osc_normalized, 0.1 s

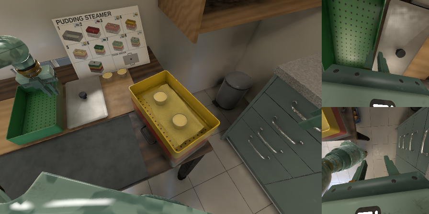R 398 -317 1040, 12 13 -98, 70 -71 -1, 50. L 444 560 876, 2 2 -100, 56 -83 0, 14. Base. Head 12 55. Camera 141 15 1352, 56 12 -82, 21 -98 0

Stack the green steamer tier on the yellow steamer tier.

[0.000, 0.000, 0.000, 0.000, 0.000, 0.000, 0.10, -0.006, 0.004, -0.038, 0.000, 0.000, 0.000, 0.75, 0.000, 0.000, 0.000, 0.000, 0.000]
